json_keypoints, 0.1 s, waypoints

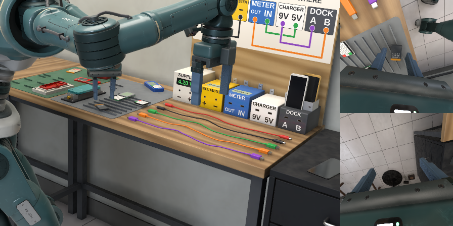R 374 -481 263, -1 0 -100, 89 46 -1, 110. L 357 192 58, 0 -1 -100, -99 11 0, 48. Base. Camera -220 -1442 594, 43 84 -32, 90 -44 6
{"right": {"points": [375.3, -481.0, 382.9, 316.7, -511.0, 263.3, 432.0, -450.8, 262.5]}, "left": {"points": [357.5, 193.3, 178.0, 323.9, 196.0, 58.0, 391.0, 188.5, 58.0]}, "base": [0.0, 0.0, 0.000]}

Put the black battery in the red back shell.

{"right": {"points": [376.4, -481.5, 382.3, 317.5, -511.2, 262.8, 432.5, -450.4, 261.9]}, "left": {"points": [357.5, 192.4, 179.0, 323.7, 191.7, 59.0, 391.3, 190.5, 59.0]}, "base": [-0.2, -0.2, 0.000]}
